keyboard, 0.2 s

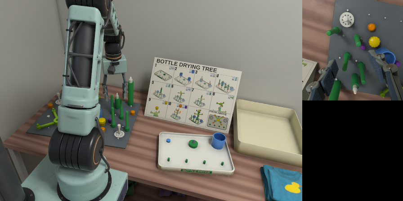R -128 579 866, 1 100 -1, -96 1 -29, 66. Base. Camera 747, 3 57 82, 100 -5 0

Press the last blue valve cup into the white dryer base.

> a41 f6 w12 e3
